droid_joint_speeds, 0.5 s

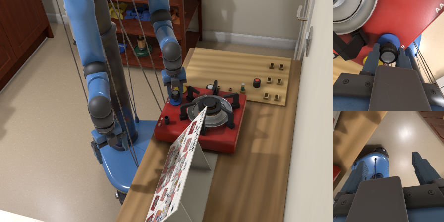R joints 40 11 103 0 -111 -20, 402 -486 146, 4 -4 -100, -34 -94 2, 94. L joints -44 13 94 0 -106 0, 391 -87 109, 1 -1 -100, -70 -72 0, 36. Torso joints 838. Base. Camera 1166 -1031 1259, -46 52 -71, 80 60 -8

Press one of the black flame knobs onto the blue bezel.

[0.00, -0.01, 0.01, 0.00, 0.00, 0.00, 0.00, 0.00, -0.03, -0.08, 0.00, 0.11, 0.00, 0.99, 0.000, 0.000, 0.000, 0.000]
